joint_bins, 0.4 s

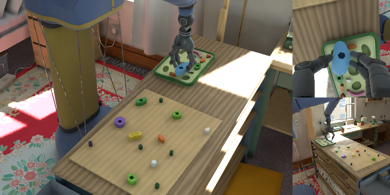R joints 105 8 -122 112 -57 3 19, 617 75 81, 0 0 -100, -99 16 0, 48, tips 0 -36 176, 15 34 178, -15 35 178. Torso joints 790. Base. Camera 1455 -1329 1185, -47 62 -63, 79 61 1

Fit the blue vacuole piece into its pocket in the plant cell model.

128 109 129 131 131 126 77 57 128 128 128 128 128 128 128 128 128 129 128 128 128
